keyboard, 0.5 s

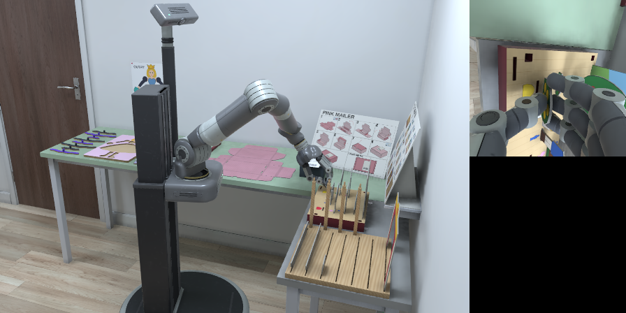R 400 762 1767, 58 79 -19, 77 -61 -20, 0, tips 0 -12 175, 30 7 178, 0 10 178, -30 7 178. Base. Camera 858, 0 35 94, 100 0 0

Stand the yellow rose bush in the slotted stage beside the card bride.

> a11 f9 w3 k1 q1 l3
